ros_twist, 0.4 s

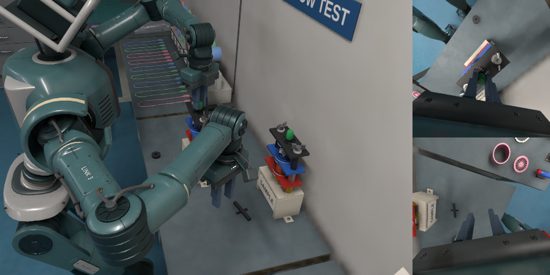R 369 -330 196, 0 0 -100, -87 -50 0, 32. L 398 2 256, 0 0 -100, 87 50 0, 16. Base. Camera 159 -887 790, 23 78 -58, 96 -27 3

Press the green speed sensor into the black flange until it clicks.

right_twist: {linear: {x: 0.000, y: 0.000, z: 0.000}, angular: {x: 0.00, y: 0.00, z: 0.00}}
right_gripper: {position: 0.032}
left_twist: {linear: {x: 0.000, y: 0.000, z: -0.005}, angular: {x: 0.00, y: 0.00, z: 0.00}}
left_gripper: {position: 0.000}
cmd_vel: {linear: {x: 0.000, y: 0.000}, angular: {z: 0.000}}
